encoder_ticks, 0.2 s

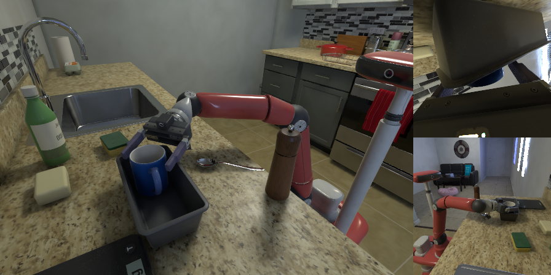R joints 10 10 -10 74 74 62 -77, 650 -3 999, 75 62 -23, -64 77 0, 106. Torso joints 177. Camera 724 410 1279, -42 -76 -49, -88 48 0
2165,2165,1933,2893,2887,2754,1178,106,177

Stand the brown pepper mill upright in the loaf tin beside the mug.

2167,2164,1932,2891,2886,2757,1180,106,177
